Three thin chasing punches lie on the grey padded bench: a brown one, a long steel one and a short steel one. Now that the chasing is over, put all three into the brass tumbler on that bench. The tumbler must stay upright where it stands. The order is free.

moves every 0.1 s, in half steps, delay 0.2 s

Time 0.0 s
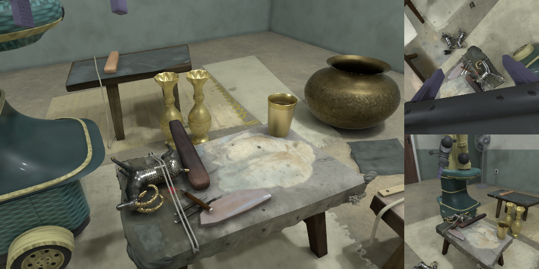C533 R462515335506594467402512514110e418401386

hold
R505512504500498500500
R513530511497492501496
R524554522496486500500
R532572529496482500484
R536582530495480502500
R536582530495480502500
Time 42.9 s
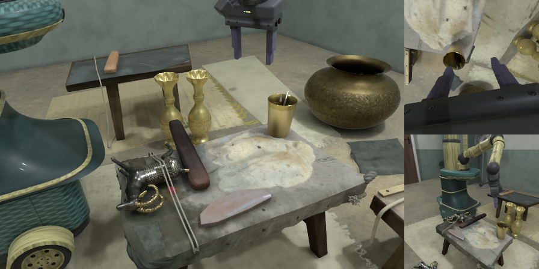C533 R528554413510598515418500557070e470453443

hold
hold
hold
hold
hold
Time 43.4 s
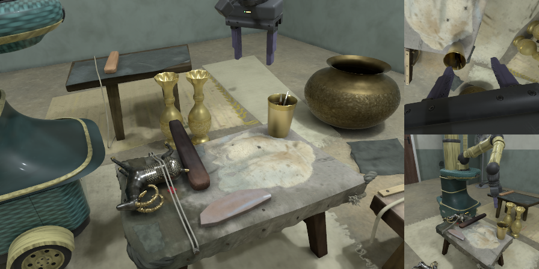C533 R528554413510598515418500557070e470453443

hold
hold
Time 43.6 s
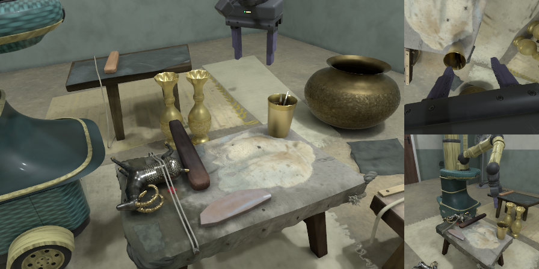C533 R528554413510598515418500557070e470453443

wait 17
R499500502
R499500504
hold
hold
R500498500
done
